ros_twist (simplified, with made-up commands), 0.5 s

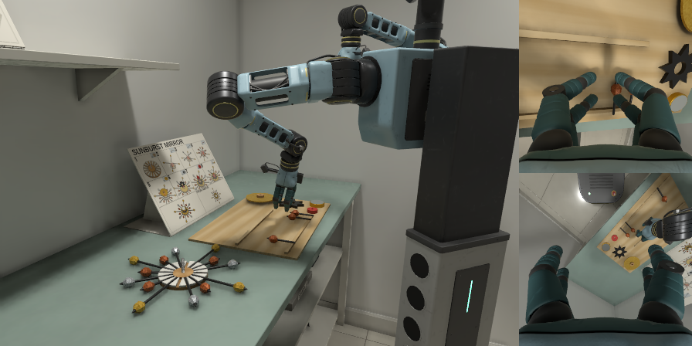R 323 39 443, 0 0 -100, 0 100 0, 112, tips 19 -66 131, 19 66 131, -19 66 131, -19 -66 131. L 360 240 76, 25 1 -97, 76 -62 19, 24, tips 19 20 131, 19 -20 131, -19 -20 131, -19 20 131. Base. Camera -693 732 464, 91 -35 -24, -36 -93 1

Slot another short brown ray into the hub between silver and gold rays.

right_twist: {linear: {x: -0.001, y: 0.000, z: 0.000}, angular: {x: 0.00, y: 0.00, z: 0.00}}
right_gripper: {position: 0.112}
right_thumb: {thumb_x: 0.000, thumb_y: 0.000, thumb_z: 0.000}
right_index: {index_x: 0.000, index_y: 0.000, index_z: 0.000}
right_middle: {middle_x: 0.000, middle_y: 0.000, middle_z: 0.000}
right_ring: {ring_x: 0.000, ring_y: 0.000, ring_z: 0.000}
left_twist: {linear: {x: 0.009, y: -0.015, z: -0.003}, angular: {x: -0.02, y: -0.01, z: -0.02}}
left_gripper: {position: 0.024}
left_thumb: {thumb_x: 0.000, thumb_y: 0.000, thumb_z: 0.000}
left_index: {index_x: 0.000, index_y: 0.000, index_z: 0.000}
left_middle: {middle_x: 0.000, middle_y: 0.000, middle_z: 0.000}
left_ring: {ring_x: 0.000, ring_y: 0.000, ring_z: 0.000}
cmd_vel: {linear: {x: 0.000, y: 0.000}, angular: {z: 0.000}}
